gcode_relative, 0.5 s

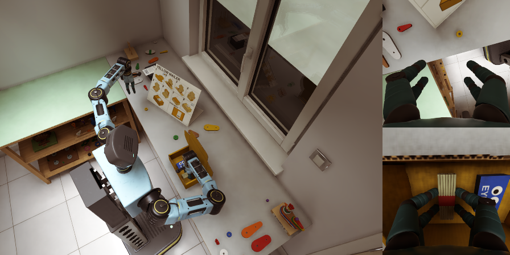R 382 -33 768, 0 0 -100, 14 99 0, 27, tips 18 -20 131, 19 23 131, -19 22 131, -19 -21 131. L 390 674 953, 0 0 -100, -41 -91 0, 74, tips 18 45 131, 19 -45 131, -19 -45 131, -19 45 131. Base. Camera 21 -534 2197, 34 45 -83, 80 -60 0

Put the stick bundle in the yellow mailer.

T1 G91 G1 X0.0 Y0.0 Z0.0 A0.0 B0.0 C0.0 S43.8
T1 M100 (thumb) 0.0 -11.7 0.3
T1 M100 (index) 0.0 9.5 0.7
T1 M100 (middle) 0.0 9.9 0.7
T1 M100 (ring) 0.0 -12.7 0.8
T2 G91 G1 X0.0 Y0.0 Z0.0 A0.0 B0.0 C0.0 S74.2
